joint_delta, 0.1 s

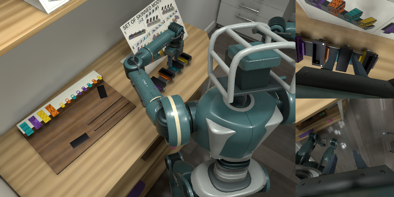R joints 148 67 -123 132 -61 93 30, 302 -262 1004, 0 0 -100, 49 -87 0, 50. L joints 86 18 -86 72 -95 92 95, 543 73 863, 0 1 -100, 65 -76 0, 47. Torso joints 304. Base. Camera -421 374 1876, 59 -9 -80, -20 -98 -3

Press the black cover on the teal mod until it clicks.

L504499502508503505508505
